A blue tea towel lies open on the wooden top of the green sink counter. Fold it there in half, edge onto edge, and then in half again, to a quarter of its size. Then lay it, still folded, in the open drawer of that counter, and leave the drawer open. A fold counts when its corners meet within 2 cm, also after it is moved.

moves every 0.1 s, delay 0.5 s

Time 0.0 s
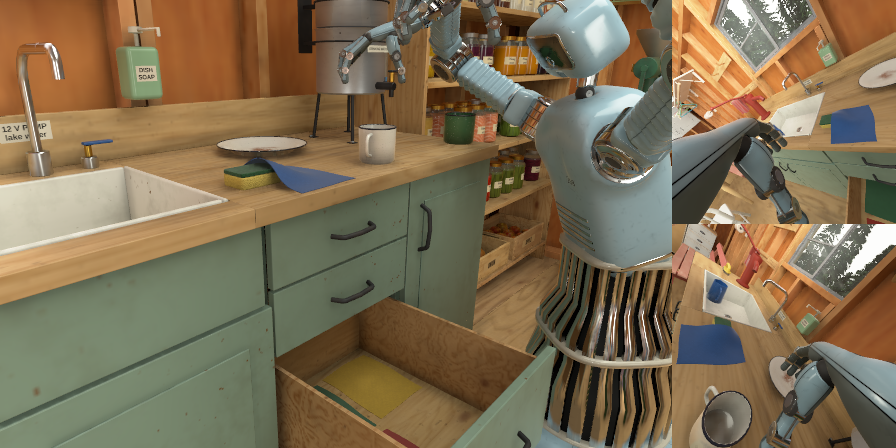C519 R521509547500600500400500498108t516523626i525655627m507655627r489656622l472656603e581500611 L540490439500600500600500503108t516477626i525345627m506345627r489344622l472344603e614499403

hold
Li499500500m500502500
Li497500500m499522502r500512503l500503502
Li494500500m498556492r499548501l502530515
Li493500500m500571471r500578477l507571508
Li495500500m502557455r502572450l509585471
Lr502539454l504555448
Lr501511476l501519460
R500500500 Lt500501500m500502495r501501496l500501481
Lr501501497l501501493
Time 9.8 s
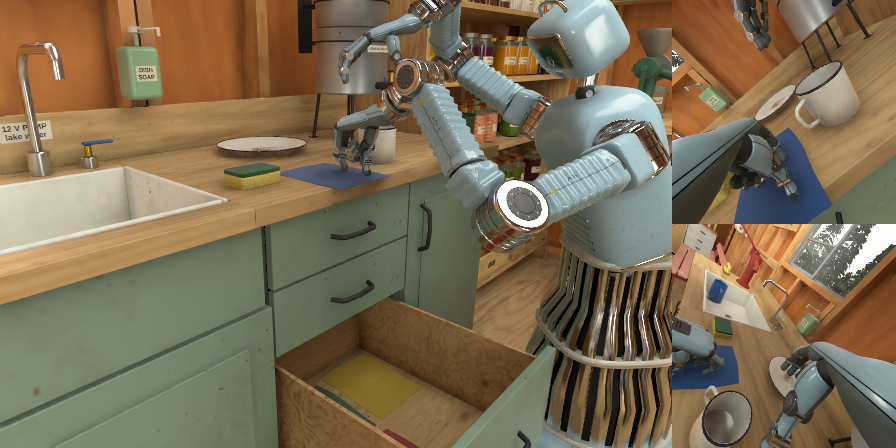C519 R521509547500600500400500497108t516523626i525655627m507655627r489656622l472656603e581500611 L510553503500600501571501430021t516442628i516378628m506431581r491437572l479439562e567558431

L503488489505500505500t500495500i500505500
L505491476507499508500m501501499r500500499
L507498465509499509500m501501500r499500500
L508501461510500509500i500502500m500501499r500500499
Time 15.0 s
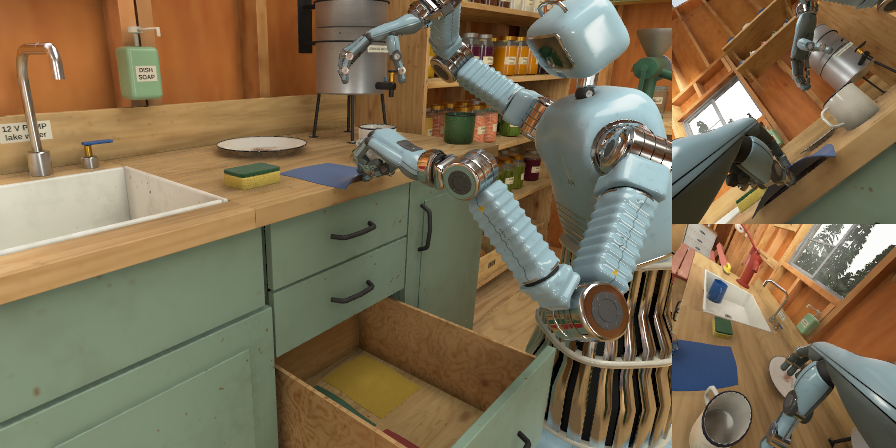C519 R521509547500600500400500498108t516523626i525655627m507655627r489656622l472656603e581500610 L512550486454577544556564447000t517426626i518407627m507432573r491437565l479439557e600595423

L493490507488500488500
L492490508488500488500
L490489510488500487500
L485488515488500487500
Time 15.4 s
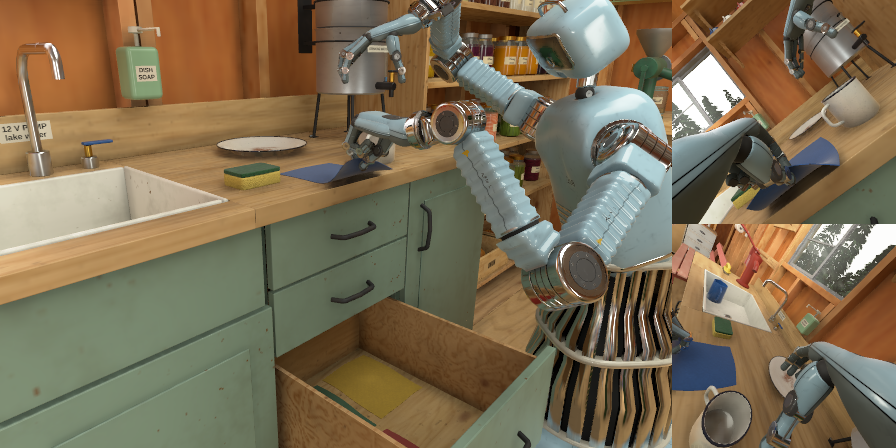C519 R521509547500600500400500498108t516523626i525655627m507655627r489656622l472656603e581500610 L510546488471591529566541438000t517426626i518408627m507432573r491437565l479439557e586578419

L480487520488500488500
L477487523488500489500
L477489524489500490500
L477497524493500494500
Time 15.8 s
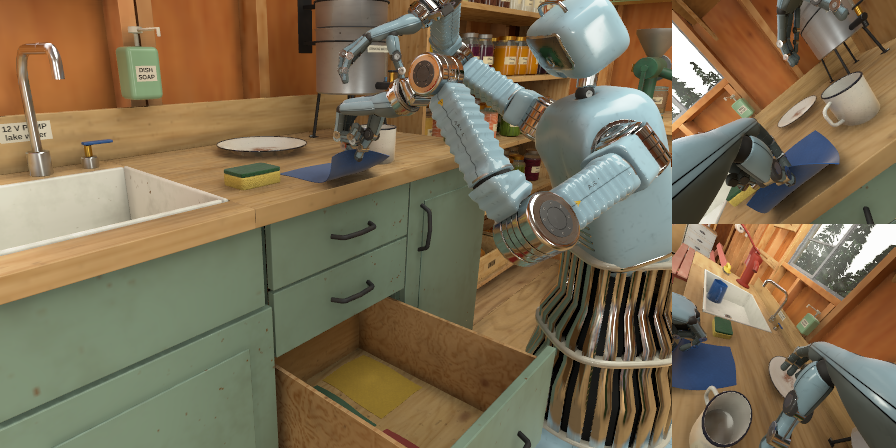C519 R521509547500600500400500498108t516523626i525655627m507655627r489656622l472656603e581500610 L507542491489599511572516432000t517426626i518408627m507432573r491437565l479439557e574560421

L477505524
L478511522501500503500i500503499
L479514521503500505500
L482519519504500505500
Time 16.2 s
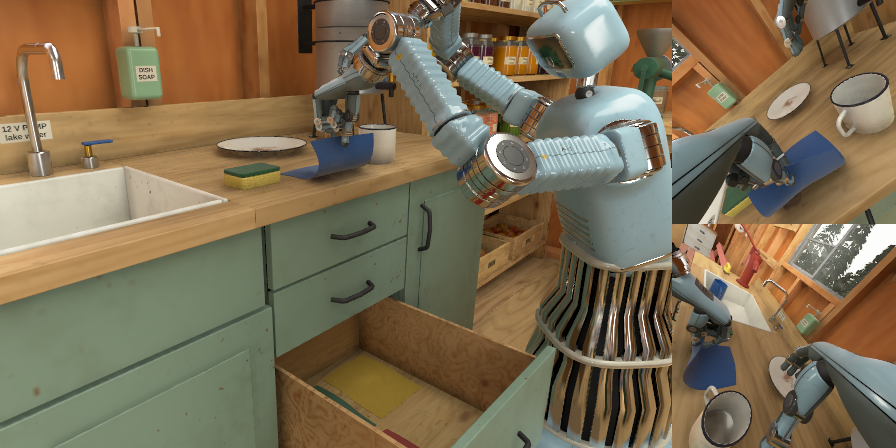C519 R521509547500600500400500498108t516523626i525655627m507655627r489656622l472656603e581500610 L499537499509599493572489432000t516426626i518408627m507432573r491437565l479439557e562540436

L485522515504500505500
L489521510504500504500
L494515507503500503500
L498508503
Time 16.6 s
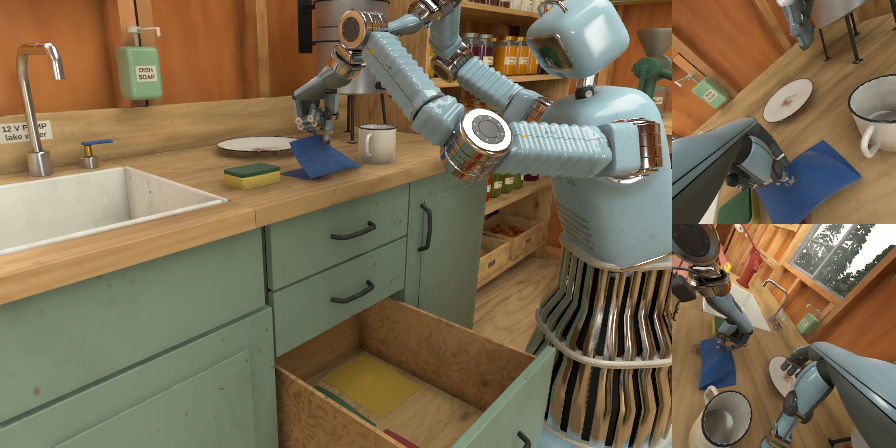C519 R521509547500600500400500498108t516523626i525655627m507655627r489656622l472656603e581500610 L490539508511599490572485432000t516426626i518408627m507432573r491437565l479439557e557533450

L500502501501500501500
hold
L500501499
L500501499
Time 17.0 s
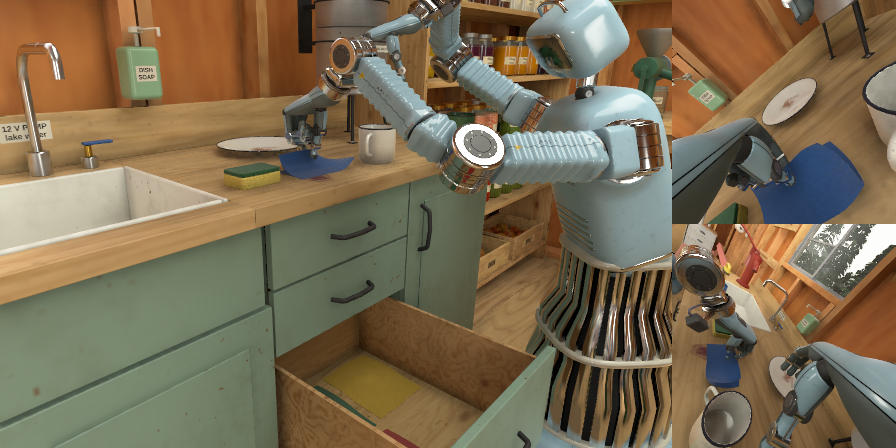C519 R521509547500600500400500497108t516523626i525655627m507655627r489656622l472656603e581500610 L484548514506600495572492431000t516426626i518408627m507432573r491437565l479439557e556539453

hold
hold
hold
hold
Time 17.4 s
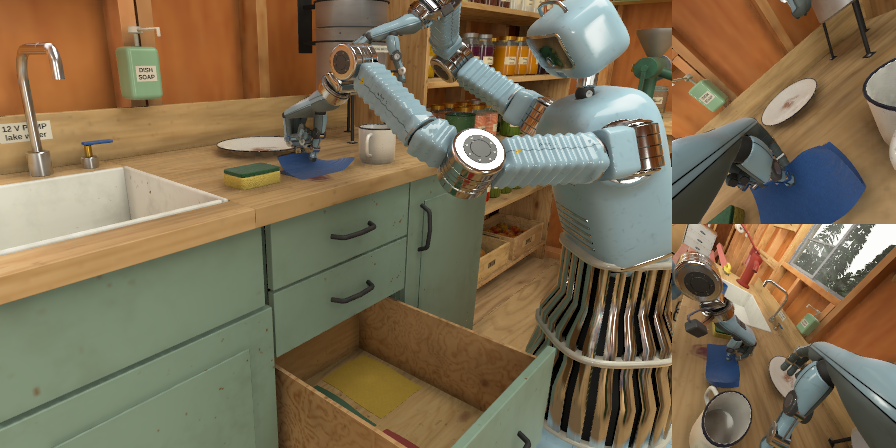C519 R521509547500600500400500498108t516523626i525655627m507655627r489656622l472656603e581500610 L483549515505600496572493431000t516426626i518407628m507432573r491437565l479439557e556541452

hold
L499501501i500503499
L498501502t500505502i499493501m500500502r500500501l501500501
L498500502t500518503i498475501m500501505r500500503l501501503
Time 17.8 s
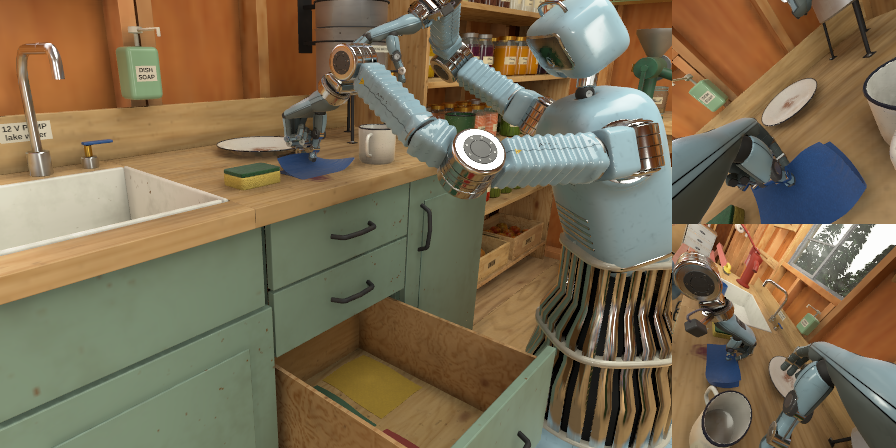C519 R521509547500600500400500498108t516523626i525655627m507655627r489656622l472656603e581500610 L483549515505600496572493431000t516426626i518407628m507432573r491437565l479439557e556541452

L498499502t500525501i497466500m500501506r500500506l501501504
L498497502t500517500i499471498m500501505r499500505l501501504
L499497502500500501500t500509499m500499504l501500502
L499495502501500501500t500507500i501494499l501500502
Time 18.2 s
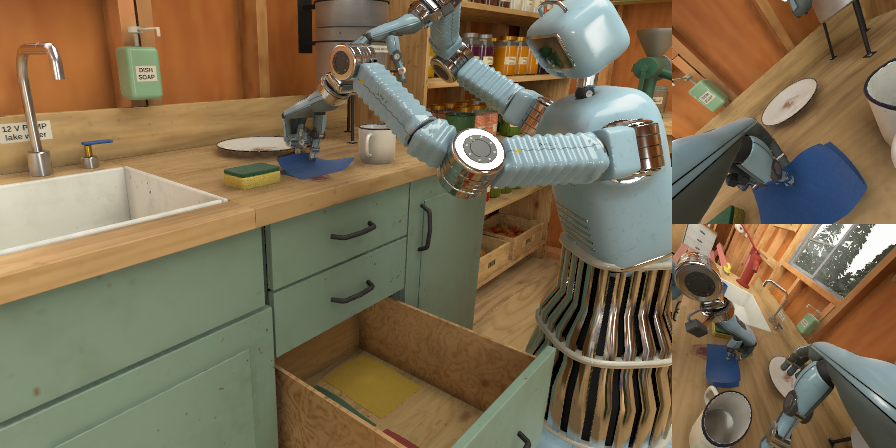C519 R521509547500600500400500498108t516523626i525655627m507655627r489656622l472656603e581500610 L483549515505600496572493431000t516426626i518407628m507432573r491437565l479439557e556541452

L500493501501499501500t500501499
L504492500501495502500t500501498
L508493498502490502500t500500499
L510493497502486502500
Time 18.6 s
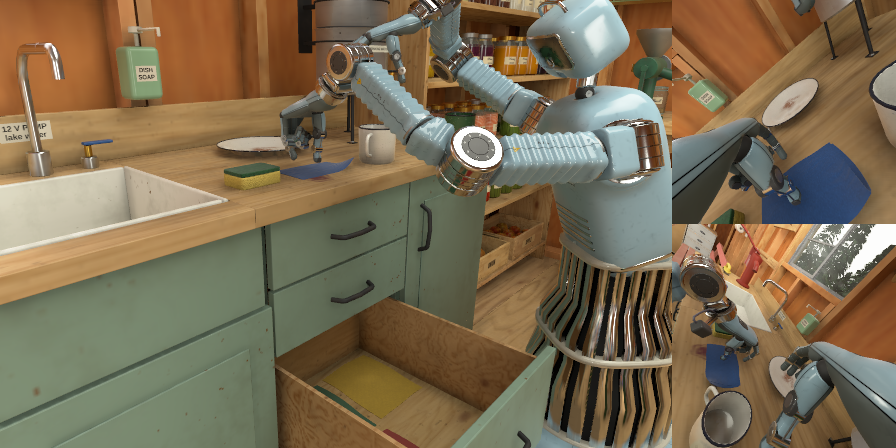C519 R521509547500600500400500498108t516523626i525655627m507655627r489656622l472656603e581500610 L482549516505600496572493431031t516450629i515371628m507433580r491438571l479440562e556540454

L511492497502484502500
L511493498501483502500
L510496498501483501500
L508499498500483500500
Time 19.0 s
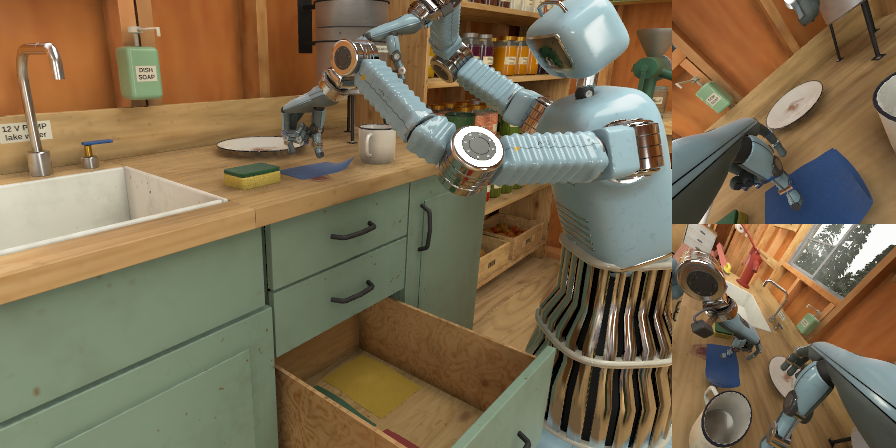C519 R521509547500600500400500498108t516523626i525655627m507655627r489656622l472656603e581500610 L482546516503600498576496435039t516455628i516368627m507431582r490437571l479440563e556540453

L507502498500483500500
L507502499500483500500
L507502499500483499500
L506502499499483499500
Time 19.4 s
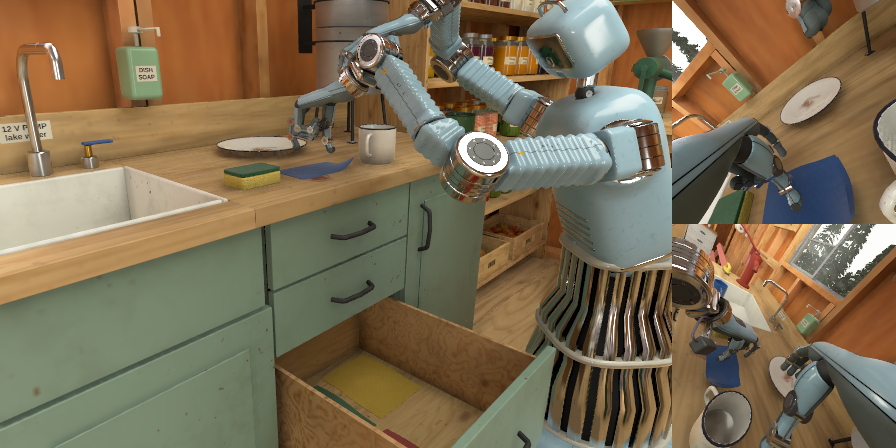C519 R521509547500600500400500497108t516523626i525655627m507655627r489656622l472656603e581500610 L487543515500600501590500456039t516455628i516368627m507431582r490437571l479440563e557542450

L506502499499484500500
L505502499500486500500
L504501500500489500500
L503500500
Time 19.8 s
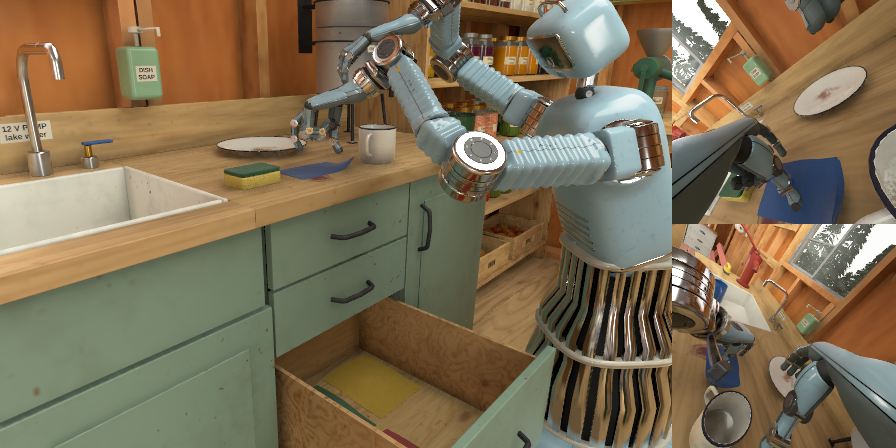C519 R521509547500600500400500498108t516523626i525655627m507655627r489656622l472656603e581500610 L490544514499600501598501481039t516455628i516368627m507431582r490437571l479440563e556542451

hold
hold
hold
L500509501
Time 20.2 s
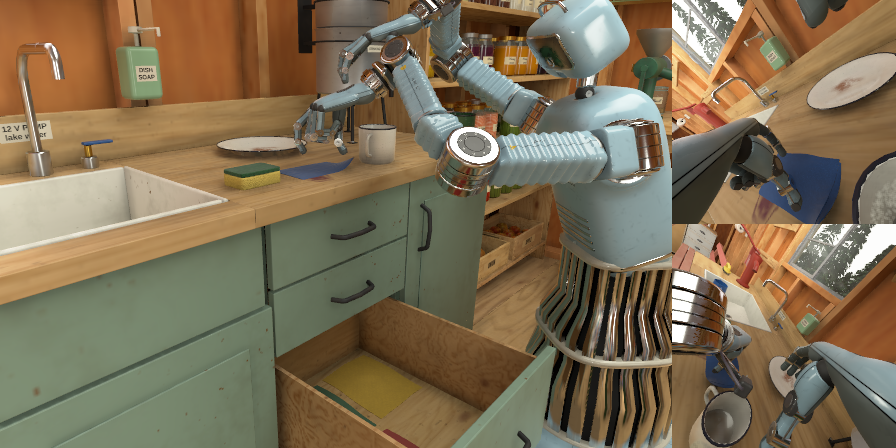C519 R521509547500600500400500498108t516523626i525655627m507655627r489656622l472656603e581500610 L492545514499600501600500503039t516455628i516368627m507431582r490437571l479440563e555541456

L500518501
L500521501
L500517501
L501510499500505500500
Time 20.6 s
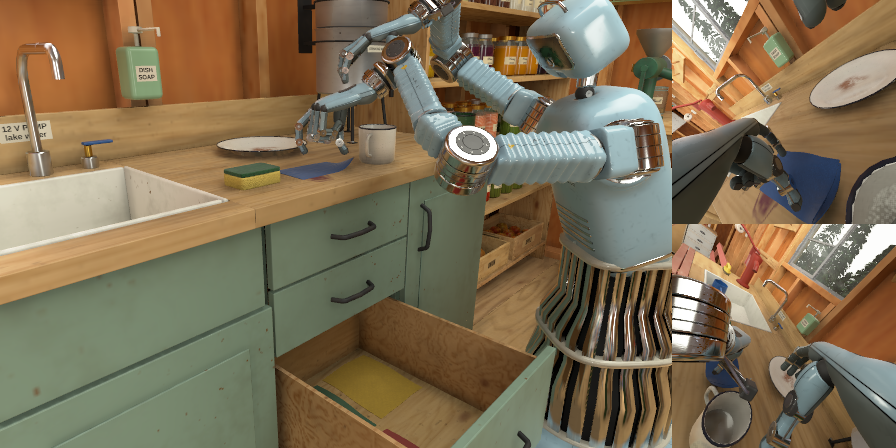C519 R521509547500600500400500498108t516523626i525655627m507655627r489656622l472656603e581500610 L492545514500600501600500506039t516455628i516368627m507431582r490437571l479440563e555541457

L502504495500510499500
L502504491500515499500e506505476
L502504489500518500500
L502504488500519500500t499499500
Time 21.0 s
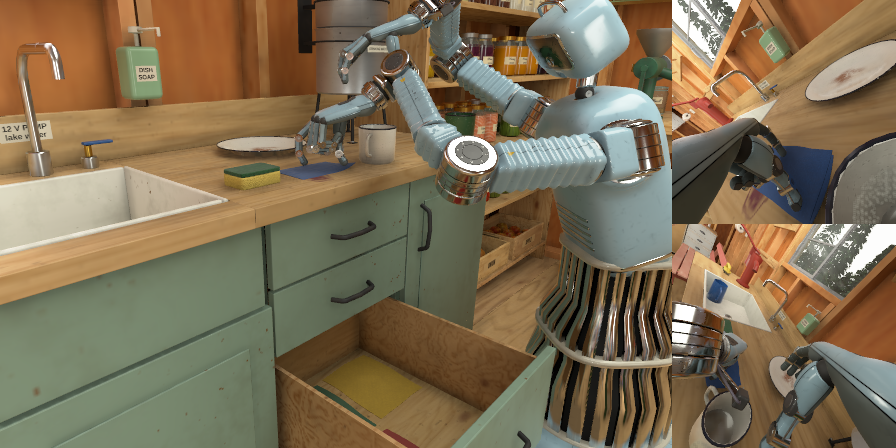C519 R521509547500600500400500498108t516523626i525655627m507655627r489656622l472656603e581500610 L492552514500600500600500506039t516455628i516368627m507431582r490437571l479440563e556545456

L502504488499520500500
R500500500 L503504488499520500500i500501501
L503504488500520500500
L502504488500520500500t498500500
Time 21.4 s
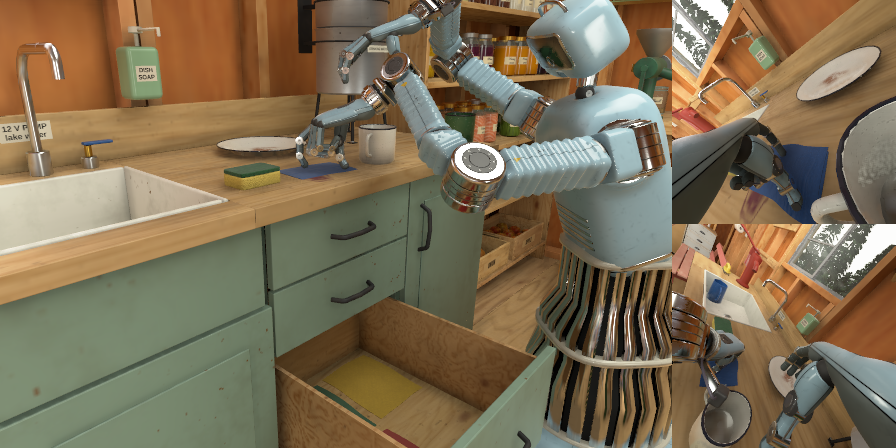C519 R521509547500600500400500498108t516523626i525655627m507655627r489656622l472656603e581500611 L493553513500600501599500489039t517455628i516367627m507431582r490437571l479440563e557547451

L502504488500520500500
L502505488500519500500i500502500
L502505488500519500500
L502505488500520500500
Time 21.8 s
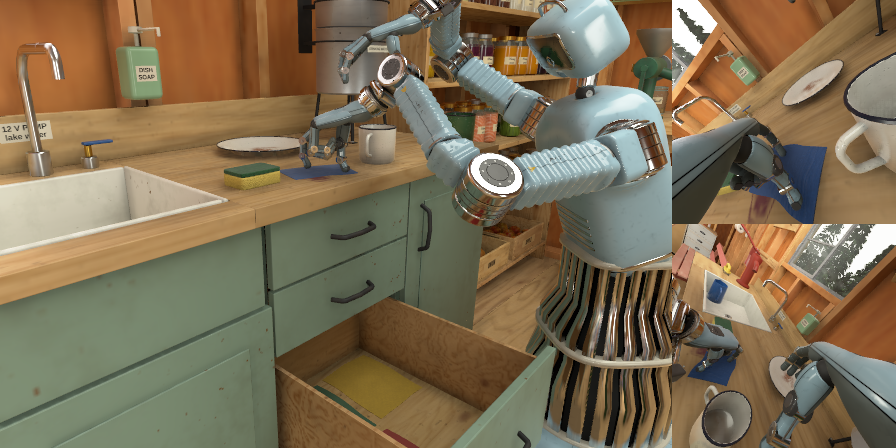C519 R521509547500600500400500497108t516523626i525655627m507655627r489656622l472656603e581500611 L494553508500600500592500461039t517454628i516367627m507431582r490437571l479440563e560549441

L502505487500520500500
L502505487500520500500
L502505488500520500500
L502505488500520500500
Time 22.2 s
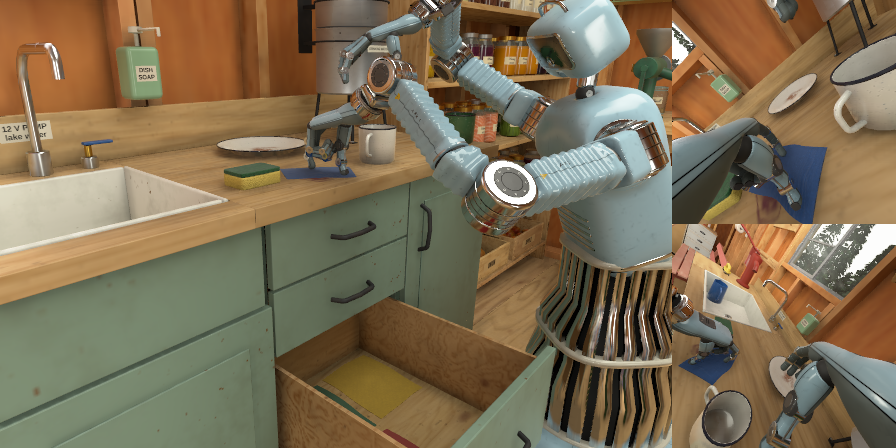C519 R521509547500600500400500497108t516523626i525655627m507655627r489656622l472656603e581500611 L495553504499600501577501436038t516454628i516367627m507431582r490437571l479440563e563551435

L502505488500519500500
L502505488500519500500
L501505488500520500500t498501500
L502505488500520500500
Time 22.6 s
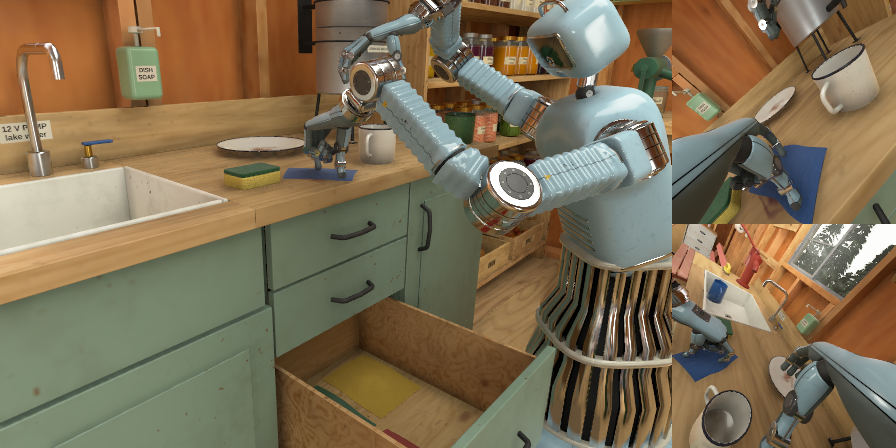C519 R521509547500600500400500498108t516523626i525655627m507655627r489656622l472656603e581500611 L496553499500600501555501417038t516454628i516368627m507431582r490437571l479440563e564551433

L504505488500519500500
L508505486499517500500t499501499
L512505484500513500500i501502501
L509505488500508500500i501502501
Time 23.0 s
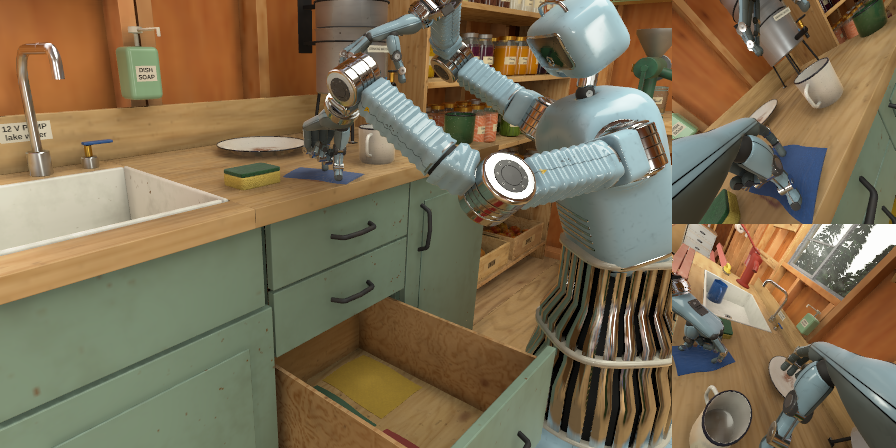C519 R521509547500600500400500498108t516523626i525655627m507655627r489656622l472656603e581500611 L497553495500600501529501404038t516454628i516368627m507431582r490437571l479440563e562548436

Lt501502500
hold
hold
L501496497502496499500t500494500i500507500
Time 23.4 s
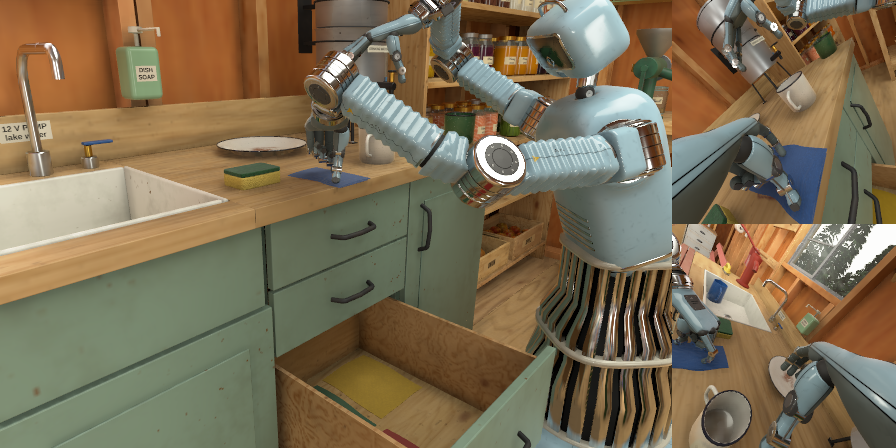C519 R521509547500600500400500498108t516523626i525655627m507655627r489656622l472656603e581500611 L499553490499600500504500400038t515454628i516367627m507431582r490437571l479440563e560542441

L501489494505493499500t501488500i500512500
L504490485509490501500t501488500i500512500
L507495477512487502500t500499500i500501500
L509500473513486502500t499498500i500502500m500501497r500500498l501499498
